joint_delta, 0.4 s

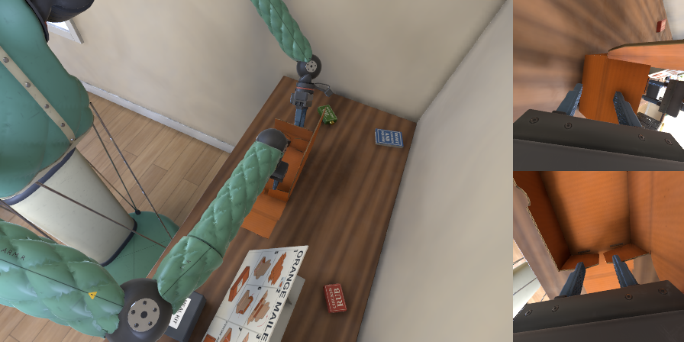R joints 61 -3 -94 85 61 -85 -3, 572 328 940, 0 0 -100, 100 7 0, 50. L joints 30 85 -67 96 137 -44 -23, 572 593 956, 22 -65 -73, -3 -75 66, 57. Torso joints 924. Base. Camera 748 -139 1801, -22 48 -85, 88 46 3

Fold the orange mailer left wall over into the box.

R497501498496499505498501 L523475465516469538530503 T499 B500500500
